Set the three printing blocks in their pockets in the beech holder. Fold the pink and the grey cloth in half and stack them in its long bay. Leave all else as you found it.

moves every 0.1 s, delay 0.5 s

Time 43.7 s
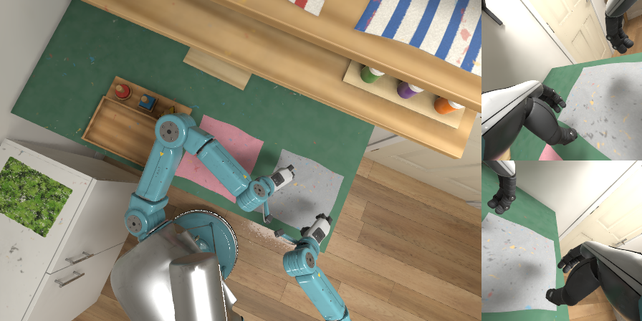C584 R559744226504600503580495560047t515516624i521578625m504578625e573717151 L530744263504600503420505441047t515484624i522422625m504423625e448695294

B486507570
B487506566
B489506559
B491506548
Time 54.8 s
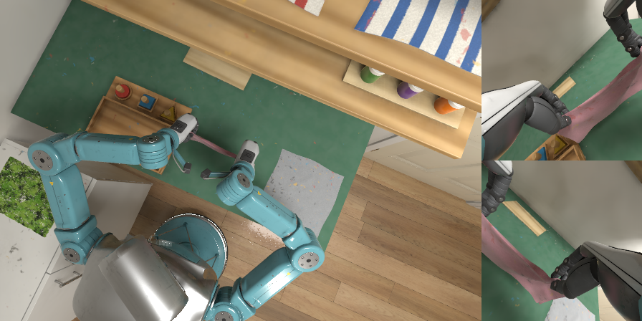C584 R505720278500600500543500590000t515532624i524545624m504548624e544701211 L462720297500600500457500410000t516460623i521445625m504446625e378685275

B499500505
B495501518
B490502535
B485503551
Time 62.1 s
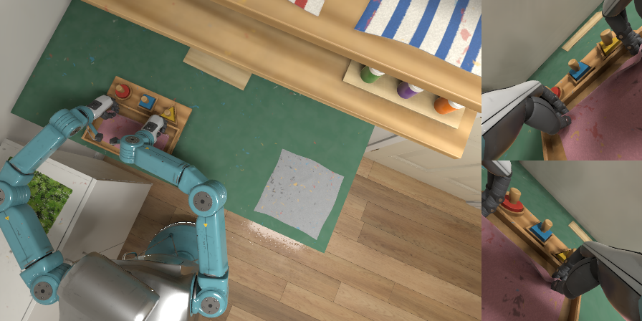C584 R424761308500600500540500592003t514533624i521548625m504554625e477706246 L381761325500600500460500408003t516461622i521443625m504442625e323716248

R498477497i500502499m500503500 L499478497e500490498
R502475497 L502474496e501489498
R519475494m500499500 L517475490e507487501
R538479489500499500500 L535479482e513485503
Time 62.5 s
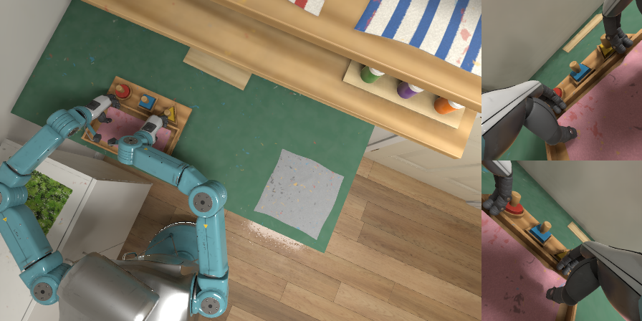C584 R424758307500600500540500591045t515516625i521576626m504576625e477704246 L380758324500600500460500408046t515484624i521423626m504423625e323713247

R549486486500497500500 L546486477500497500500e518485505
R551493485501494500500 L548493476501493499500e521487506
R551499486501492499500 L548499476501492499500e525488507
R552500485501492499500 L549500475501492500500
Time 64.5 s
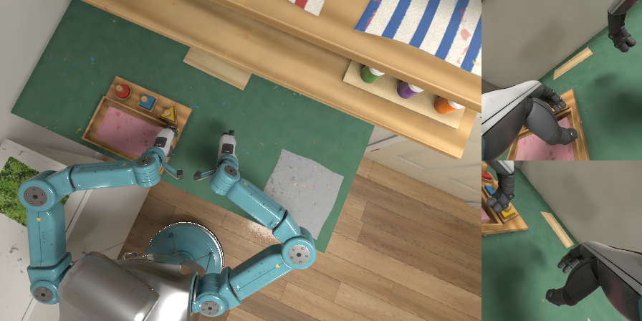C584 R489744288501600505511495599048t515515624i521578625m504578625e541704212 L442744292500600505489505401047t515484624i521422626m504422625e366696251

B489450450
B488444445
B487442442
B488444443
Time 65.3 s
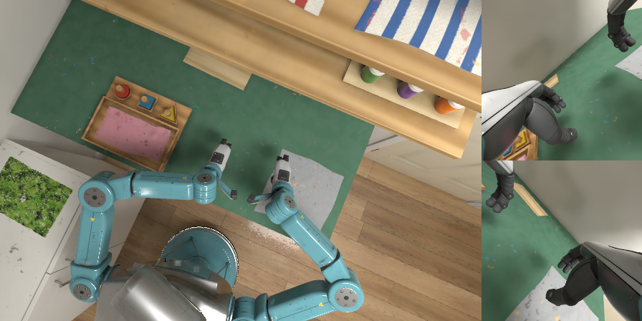C584 R544744261502600505531495595048t515515624i521578625m504578625e579704176 L499744275501600505469505405047t515484624i521422626m504422625e417696250

hold
hold
hold
hold
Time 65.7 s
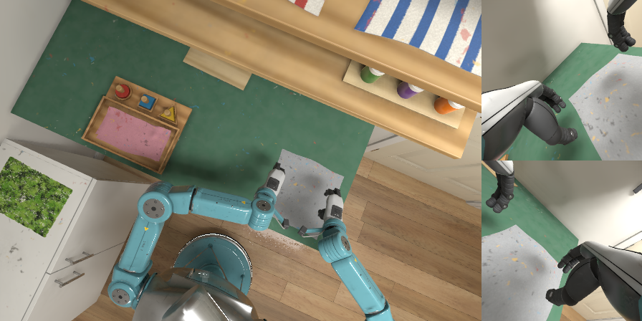C584 R577744236502600505543495590048t515515624i521578625m504578625e601704148 L534744256501600505457505410047t515484624i521422626m504422625e449696243

hold
hold
hold
R499517501 L499517501
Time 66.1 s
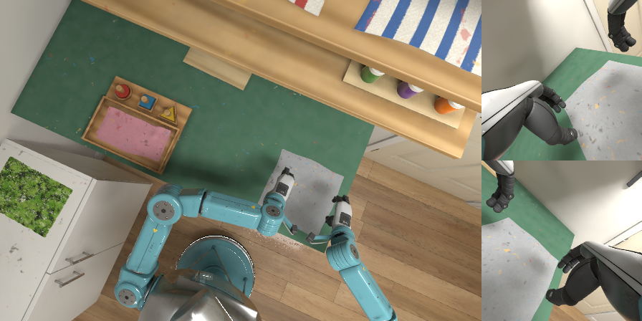C584 R578744235502600505544495590048t515515624i521578625m504578625e602704146 L535744256502600505456505410047t515484624i521422626m504422625e451696242

R498535502500499500500 L498534502
R499542503 L498541503
R499537502 L499537502500499499500
R499529501 L499529501e502512503
R500522500 L500522500
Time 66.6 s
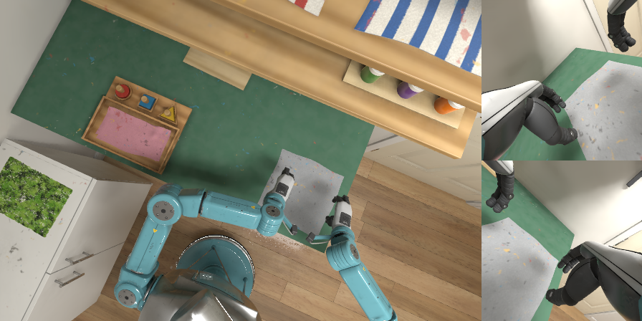C584 R579745235502600505544495590048t515515624i521578625m504578625e602705146 L536745256502600505456505410047t515484624i521422626m504422625e451697243

R500515500 L500515500
R500510500 L500511500
R500505500 L500505500
hold
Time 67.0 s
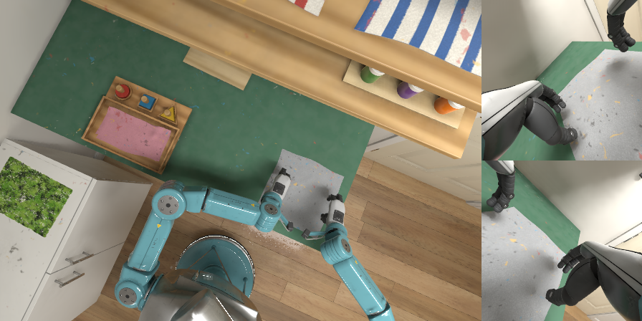C584 R578761236502600504543495590048t515515624i521578625m504578625e603711148 L535761256502600505457505410047t515484624i521422626m504422625e451705245

hold
hold
R500501500 L500501500
R500502500
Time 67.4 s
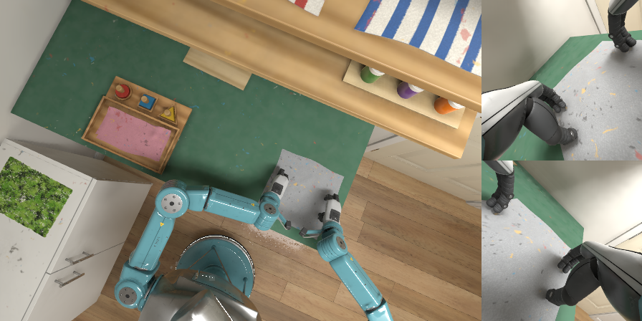C584 R578767236502600505543495590048t515515624i521578625m504578625e603713148 L535767257502600505457506410047t515484624i521422626m504422625e452707246

Re500496499 L500501500
hold
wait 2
R502501505 L502501505
R505501509 L505501510
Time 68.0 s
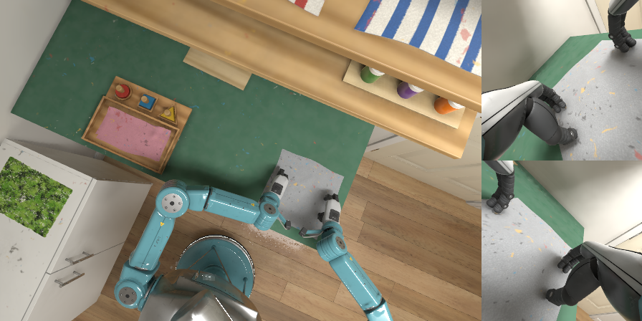C584 R578767236502600505543495590048t515516624i521578625m504578625e603713148 L535767256503600505457506410046t515484624i521422626m504422625e452707246

R507501513t500501500 L506501513
R507501514t500502500 L507502514500500500500
R506502512498500501500t500504500 L506502512498500501500
R504503509497500502500 L504503509496500502500
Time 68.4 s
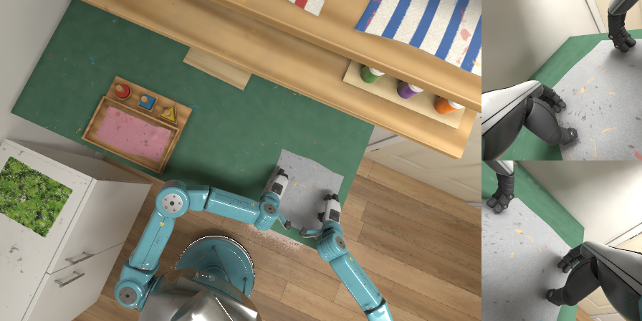C584 R578767236502600505543495590048t515515624i521578625m504578625e603712149 L535767256502600505457505410047t515484624i521422626m504422625e452707246

R503502506498500501500t501505500 L503502505t500496500
Rt501506500 Lt500495500
Rt501505500i500498500m500499500 L500501501t500495500
Rt501508499i500495499m500497499 Lm500499500
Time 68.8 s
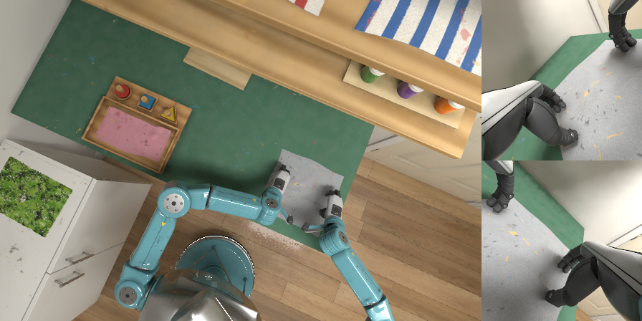C584 R581767241502600504543496590050t515513624i521578625m504578625e602712152 L538767261502600504457504410050t515488624i521422626m504422625e454709246

Rt501510499i500494500 Lm500499500
Rt500508499i500496500m500497500
Rt500498501i500504501m500503501
Rt500495500i500505500
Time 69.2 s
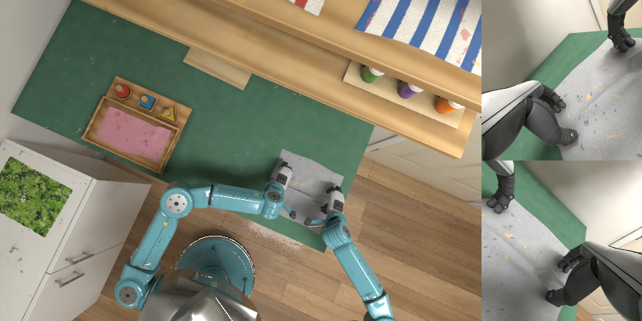C584 R581767243500600501543499590049t515514625i521578625m504577625e602712154 L539768263500600501457501410048t515485624i521422626m504423625e454710245

Rt500504500i500495500m500495500 Lt500494500i500505500m500505500
R500502500i500494500m500495500 L500502501
Rm500495500 Li500505500m500505500
Rt500505500i500495500m500495500 Lt500499500i500505500m500505500
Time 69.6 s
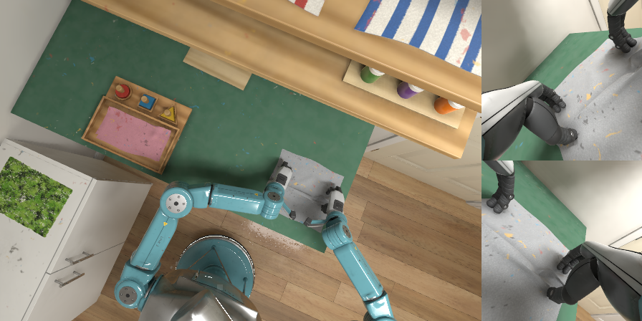C584 R581767243500600501543499590039t515520624i521573625m504574625e602712154 L538768263501600501457501410047t515485624i521422626m504422625e454710245

Ri500494500m500495500 Li500505500m500505500
Rt500505500i500494500m500495500 Li500506500m500505500
Rt500501500i500494500m500495500 Li500506500m500505500
Ri500494500m500495500 Li500506500m500505500
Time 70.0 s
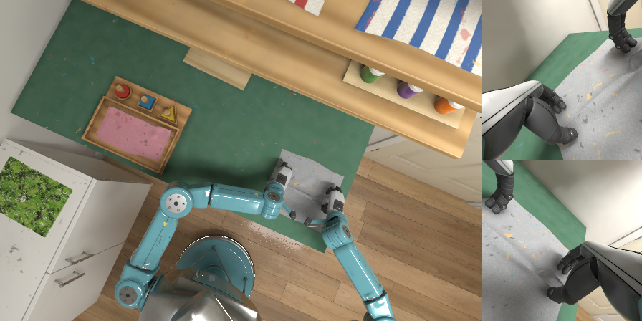C584 R581767243500600501543499590037t515520624i521571626m504572625e602712154 L538768263501600501457501410041t515483625i521427626m504426625e454710245

Ri500494500m500495500 Li500506500m500505500
Ri500494500m500495500 Li500506500m500505500
Ri500493500m500494500 Li500506500m500505500
Ri500493500m500494500 Li500507500m500505500
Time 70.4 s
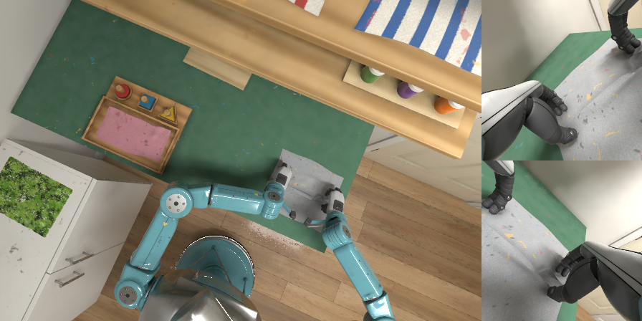C584 R581767243500600501543499590030t515520625i521564626m504567625e602712154 L538768263501600501457501410036t515484625i521433626m504432625e454710245

Ri500491499m500494500 Li500508499m500505500
Ri500490498m500494500 Lm500505500
Rm500494499 Li500503499m500506500
Rt500508499i500496499m500497499 Lm500506500
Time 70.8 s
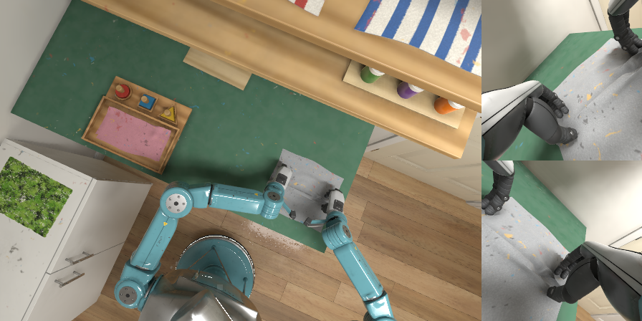C584 R581767243500600501543499590025t515520625i521559626m504561626e602712154 L538767263501600501457501410030t515484625i521439626m504439625e454710245

Rt501515497i499494497m500496497 Lm500506500
Rt501521495i498489495m501494496 Lt500494499i500503499m500502499
R500502499t502519495i499490495m501493497 Lt501487499i500508498m500504498
Lt501481497i499512496m500505497
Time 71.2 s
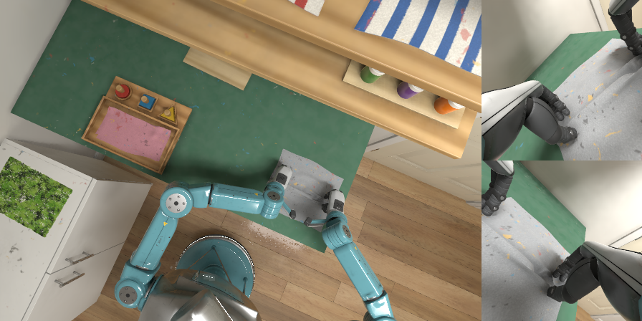C584 R582767243501600502543498590017t515521625i521549625m504555626e602712154 L539767263501600501457501410023t515483625i521445626m504445626e454710245

L500502500t502479495i499512495m501507497
Rt502513496m500497499 Lt501482495i499510496m501506497
Lm500505498
Li499509497m500504499
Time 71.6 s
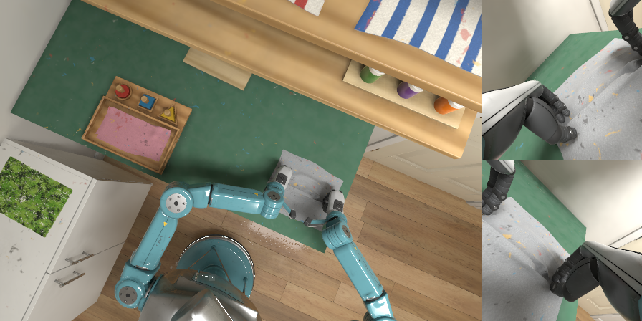C584 R581768243500600501543499590000t515533622i519542622m504550623e602712154 L539768263501600501457501410017t515480624i521447625m504448626e454710245

Rt502513496 Lt501487496i499510496m500504499
Lt501490497i499509496
R500499500 L500498500t502489497
R500495500m500497500 L500494500m500502499
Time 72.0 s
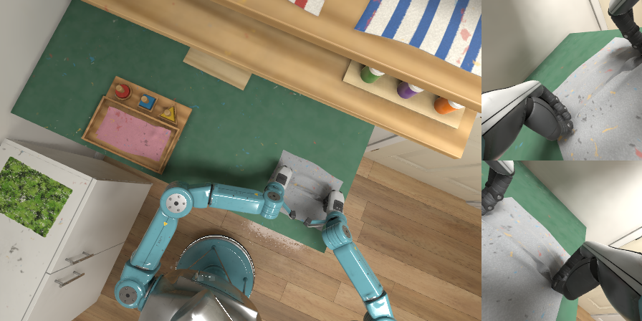C584 R581768243500600501543499590000t515534623i518543623m505547623e602712154 L538768263501600501457501410000t516468623i521454623m505455623e454710245

R500488500 L500488500e499491498
R500482500t503513496 L500483500t503488496e499487497
R500479500m500498499 L500479500
R500483500 L500483500
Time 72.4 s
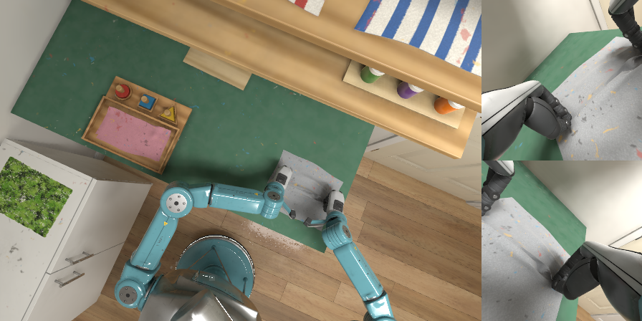C584 R581768243500600501543499590000t514534623i518544623m505546623e602712154 L538768263501600501457501410000t514463622i521457623m504457623e454710245

R500491501t503513496 L500491500i498506496m501498499
Ri502494497m500500499 Li498505497
hold
R497501495t503513496 L498501494t502494499i500503498m500499501
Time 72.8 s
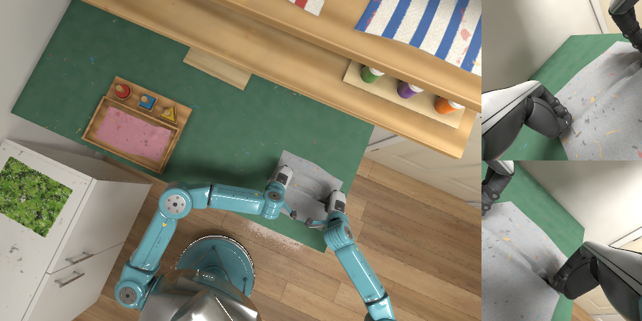C584 R582763243501600501543499590000t514535623i518544623m505544623e601710153 L538763263501600501457501410000t514463622i521456623m504457623e454707245

R488502479t502507498i500496498m500501500 L490502477t501503501i502499500m499497502
R480503464t501498501i500502501m500503502 L483503461t501505501i502498500
R476504457499500501500t500496501i500503501m500503502 L480503453m500498501e493490500
R478508462 L482507458499500501500t501502500i500500501e496492499
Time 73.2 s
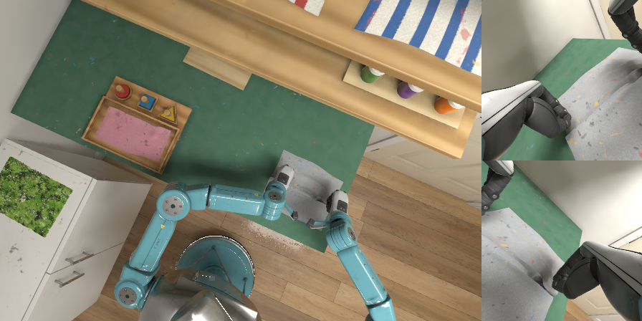C584 R581759243500600501543499590000t514536623i520545623m505545623e601709153 L538759263501600501457501410000t514462622i519454624m505454623e454704244

R487516477t501503499i500498499m500500499 L489515474t500504502i500496502m500498501e500500500
R495521492t501510496i499493497m500497498 L495521489t500499502i500498501
R500518499t502514495i499491496m500496498 L499519497
R500511500t500499502i500504502m500503502 L500512499t500494500i500499500
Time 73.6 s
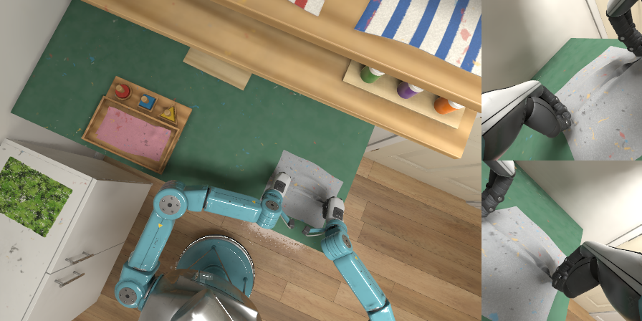C584 R576760233501600501543499590000t515536623i521547624m504547624e603710145 L534760252501600501457501410000t515465623i521452624m504452624e451702245

R500505499t500499502 Lt500493500
R500502500t500500502i500502501m500502502 Lt501493500i500502500m500504500
Rt500503501i500498499m500498501 Lt501493500
Rt500503501i500497499 Lt501491499
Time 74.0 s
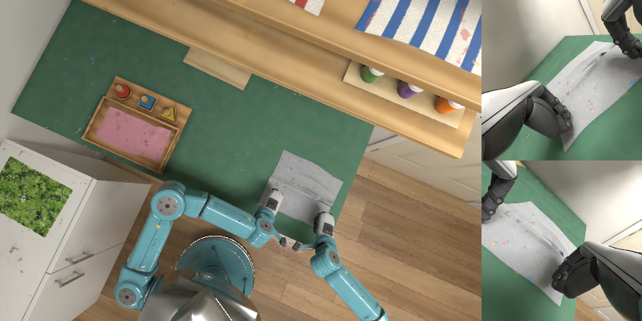C584 R571766224500600500543500590000t515537622i521546624m504547623e604713143 L530766242500600500457500410001t515467625i521451625m504450625e451704245

Rt500505500 Lt501489497i499504499m500502499
R499503498t501507499 L499504501t502482493i499510496m501504497
R497503493t501507499 L497503497t503477490i498514494m501506496
R495503488t501507499 L496502493
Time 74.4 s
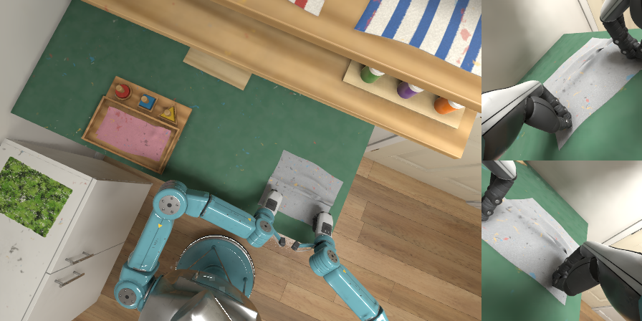C584 R571768224500600501543500590000t515538624i521550625m504549625e604713143 L530767242500600500457500410000t514463626i521452625m504452626e451704245

R493504485t501505498i499496498m500497498 L495502491
R492504484t501512496i498491497m500494497e501497492 L494501488i496511495
R492504483t502518492i498486494m500491495e500499493 L494501488t503482493
R492503483t503519492i498485494m501491496e501502492 L494501488
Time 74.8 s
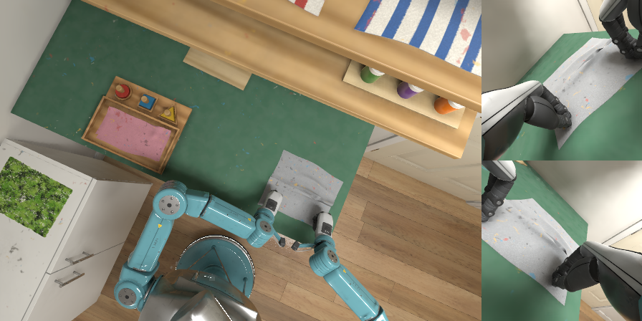C584 R571767224500600501543499590000t515541625i522550625m504549626e605713142 L529767241500600500457500410000t514460625i522453625m504454625e451704245

R493502484e501501492 L494501488i498512494
R493502486 L495501489
L497501493
R498502496
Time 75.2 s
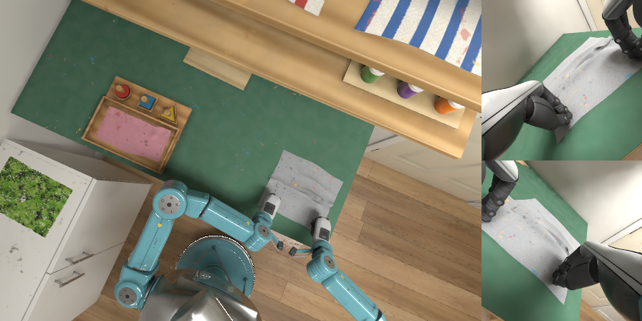C584 R568767218500600501543499590000t514543624i521551626m504548626e605713139 L527768237500600500457500410000t514457624i522453625m505453625e451703245

Lt505479492
hold
R500502499
R500501499t502515493i498486494m500496497 L499500500t505480492i502511495m500504497
